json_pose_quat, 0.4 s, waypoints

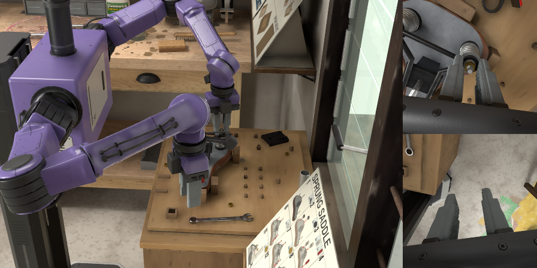R 409 -350 1038, 0 0 -100, 42 -91 0, 34. L 464 125 922, 0 0 -100, 95 31 0, 20. Base. Camera 490 -1301 1793, -5 85 -53, 100 6 1
{"right": {"position": [0.409, -0.350, 1.038], "rotation": [0.000, -0.977, -0.215, -0.002], "gripper": 0.034}, "left": {"position": [0.464, 0.125, 0.922], "rotation": [0.002, 0.586, 0.810, -0.001], "gripper": 0.020}, "base": [0.000, 0.000, 0.000]}

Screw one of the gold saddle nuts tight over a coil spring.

{"left": {"rotation": [0.002, 0.570, 0.822, -0.001], "gripper": 0.000}}
